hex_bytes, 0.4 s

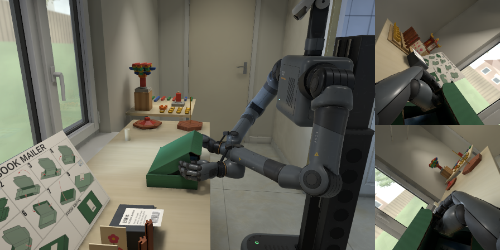R 13 436 1194, -98 -7 -18, -18 0 98, 0, tips 16 39 123, 24 54 124, 6 55 125, -13 50 120. L -11 436 915, -94 -7 34, 34 3 94, 0, tips 16 -39 123, 24 -55 124, 6 -55 125, -13 -51 120. Base. Camera 1242, 0 29 96, 100 -1 0

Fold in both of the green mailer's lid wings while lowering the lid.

800800800800800800FFF8008008008008008008008008008008008007F77EF7F7800800800F337E687581D8017B380A80078E8267FE7E37FE800800800
